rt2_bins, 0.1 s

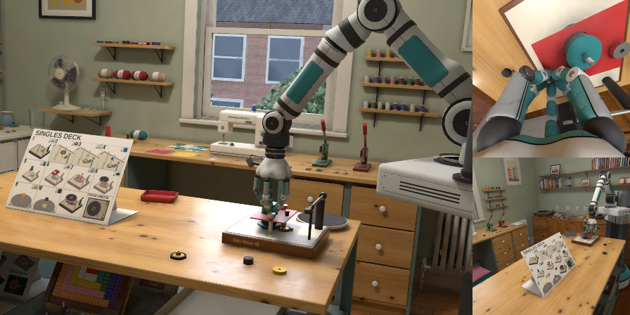R 524 206 125, 0 0 -100, -75 -67 0, 13, tips 0 -15 146, 14 -5 147, 9 12 147, -8 12 147, -14 -5 146. Base. Camera -570 1277 538, 75 -63 -17, -64 -77 5

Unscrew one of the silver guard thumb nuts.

0 128 128 128 128 128 128 233 128 128 128 128 128 128 128 128 128 128 128 128 128 128 128 128 128 128
